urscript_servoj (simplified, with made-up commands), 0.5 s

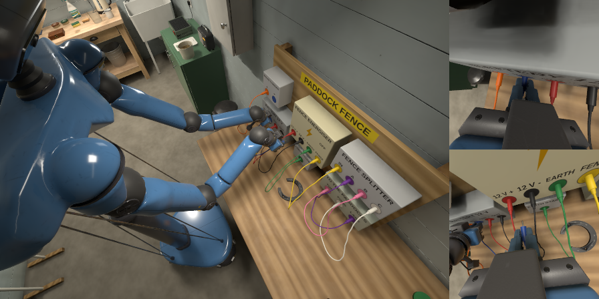R joints -16 18 97 -1 -79 18, 642 -61 208, 58 15 -80, 0 -98 -18, 11. L joints -11 33 51 -27 -59 15, 721 178 87, 50 30 -81, 0 -94 -35, 11. Torso joints 803. Base. Camera 281 -508 1024, 12 55 -83, 90 -41 -15
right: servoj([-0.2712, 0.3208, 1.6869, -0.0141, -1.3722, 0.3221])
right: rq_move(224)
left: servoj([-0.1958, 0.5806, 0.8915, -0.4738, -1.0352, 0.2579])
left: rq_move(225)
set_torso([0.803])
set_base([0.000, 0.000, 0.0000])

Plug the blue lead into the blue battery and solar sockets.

right: servoj([-0.2697, 0.3239, 1.6801, -0.0126, -1.3698, 0.3208])
right: rq_move(255)
left: servoj([-0.1964, 0.5684, 0.9157, -0.4764, -1.0274, 0.2521])
left: rq_move(255)
set_base([0.001, 0.000, -0.0007])
